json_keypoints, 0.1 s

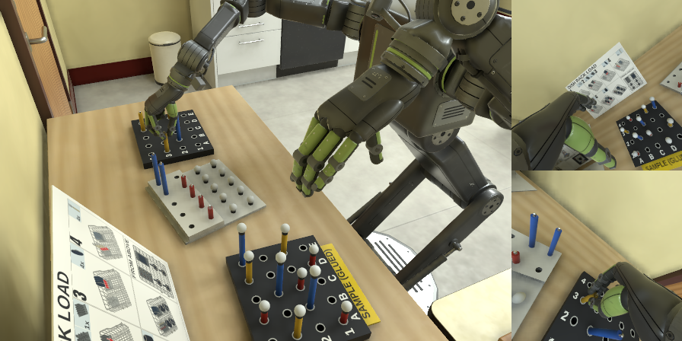R 614 -242 81, -1 0 -100, 100 1 -1, 4, tips 15 36 124, 24 54 126, 7 57 126, -10 41 61, -22 40 55. L 477 370 360, 0 0 -100, -100 0 0, 96, tips 15 12 123, 21 -106 124, 4 -106 125, -13 -107 122, -28 -104 102. Base. Camera 737 717 678, -30 -73 -61, -93 38 0
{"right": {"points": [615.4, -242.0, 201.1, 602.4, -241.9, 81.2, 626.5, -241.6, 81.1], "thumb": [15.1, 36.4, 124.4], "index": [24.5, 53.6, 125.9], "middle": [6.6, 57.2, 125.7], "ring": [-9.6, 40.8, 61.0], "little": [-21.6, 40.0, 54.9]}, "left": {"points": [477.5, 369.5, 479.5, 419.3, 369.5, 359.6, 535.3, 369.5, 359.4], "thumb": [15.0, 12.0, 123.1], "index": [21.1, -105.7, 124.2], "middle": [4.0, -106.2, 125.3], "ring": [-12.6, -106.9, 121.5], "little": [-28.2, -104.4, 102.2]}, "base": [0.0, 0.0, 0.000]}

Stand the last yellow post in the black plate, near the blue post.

{"right": {"points": [616.0, -242.5, 203.1, 602.8, -242.4, 83.2, 627.4, -242.1, 83.0], "thumb": [15.1, 35.3, 124.4], "index": [24.5, 55.6, 125.9], "middle": [6.6, 59.2, 125.7], "ring": [-9.6, 40.9, 60.9], "little": [-21.4, 40.0, 54.7]}, "left": {"points": [477.7, 369.3, 479.5, 419.4, 369.4, 359.7, 535.4, 369.4, 359.3]}, "base": [-0.1, 0.0, 0.000]}
